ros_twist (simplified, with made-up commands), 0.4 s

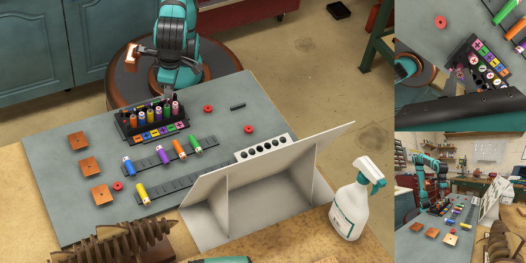R 570 -173 95, -1 -1 -100, 91 -42 0, 18. Base. Camera 1774 -478 1411, -61 20 -77, 26 96 5

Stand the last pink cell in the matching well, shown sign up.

twist: {linear: {x: -0.001, y: 0.000, z: -0.005}, angular: {x: 0.02, y: -0.01, z: 0.00}}
gripper: {position: 0.016}
cmd_vel: {linear: {x: 0.000, y: 0.000}, angular: {z: 0.000}}
